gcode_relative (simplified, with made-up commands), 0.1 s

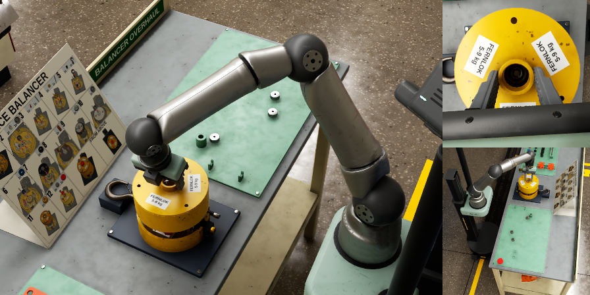R 487 165 1102, 0 -31 -95, -100 0 0, 46. Camera -28 951 2236, 29 -60 -74, -91 -42 -1

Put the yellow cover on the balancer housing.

G91 G1 X-0.9 Y-0.3 Z-5.9 A0.0 B0.0 C0.0 S35.6
